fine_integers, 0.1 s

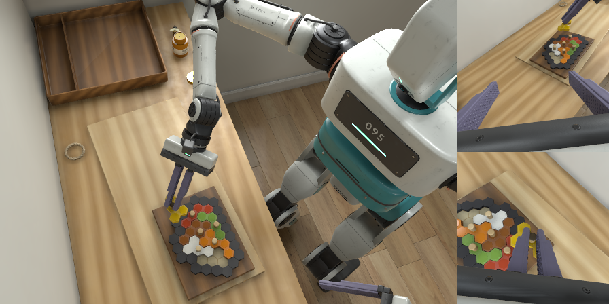R 523 -212 106, 58 30 -76, 46 -89 0, 13. L 449 208 239, 45 -66 -60, -84 -54 -4, 128. Base. Camera 714 142 1083, -36 -35 -87, -79 60 8
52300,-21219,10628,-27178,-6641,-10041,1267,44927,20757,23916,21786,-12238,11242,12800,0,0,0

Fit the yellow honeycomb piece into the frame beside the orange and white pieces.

52142,-19078,10628,-26170,-8621,-9664,0,44920,20757,23922,21786,-12239,11243,12800,-24,0,-2
